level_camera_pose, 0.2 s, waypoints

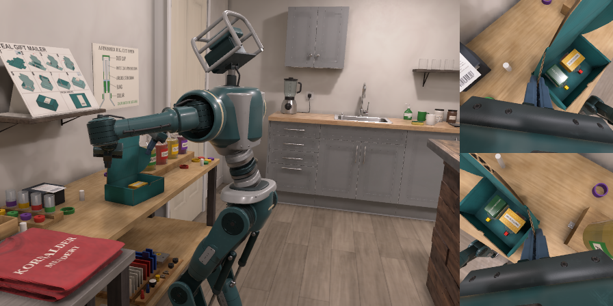R -379 396 1862, -47 87 -15, -47 -10 88, 2. L -493 401 1605, -22 77 59, 97 9 24, 2. Base. Camera 574, 1 20 98, 100 -4 0
R405599716453587485453490588002 L377600651478577559597509524002 B500500500

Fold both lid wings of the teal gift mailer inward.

R408600708447585507507496600000 L384600655449574544569503573000
